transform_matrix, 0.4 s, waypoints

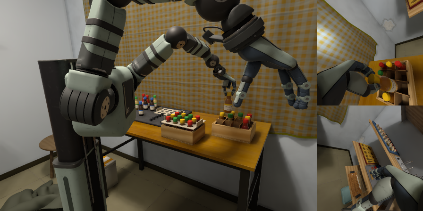R 470 -307 379, 0 0 -100, 100 0 0, 81, tips 13 -10 103, 18 89 104, 3 90 105, -11 90 102. L 583 367 251, 1 -1 -100, -95 -33 0, 21, tips 13 -23 105, 20 -56 105, 6 -56 105, -8 -36 46. Base. Camera 310 -656 472, -11 96 -27, 99 10 -4
right matrix: 0.001 1.000 -0.002 0.470 1.000 -0.001 0.000 -0.307 0.000 -0.002 -1.000 0.379; gripper: 0.081; thumb: 0.013 -0.010 0.103; index: 0.018 0.089 0.104; middle: 0.003 0.090 0.105; ring: -0.011 0.090 0.102
left matrix: 0.326 -0.946 0.006 0.583 -0.945 -0.326 -0.007 0.367 0.009 -0.003 -1.000 0.251; gripper: 0.021; thumb: 0.013 -0.023 0.105; index: 0.020 -0.056 0.105; middle: 0.006 -0.056 0.105; ring: -0.008 -0.036 0.046
base: 0.000 0.000 0.000

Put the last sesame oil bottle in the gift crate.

right matrix: 0.001 1.000 -0.001 0.470 1.000 -0.001 0.000 -0.307 0.000 -0.001 -1.000 0.379
left matrix: 0.251 -0.968 0.012 0.625 -0.968 -0.251 -0.012 0.335 0.015 -0.009 -1.000 0.243; gripper: 0.006; thumb: 0.014 -0.036 0.101; index: 0.019 -0.050 0.104; middle: 0.005 -0.050 0.103; ring: -0.008 -0.035 0.047
base: 0.000 -0.001 -0.001
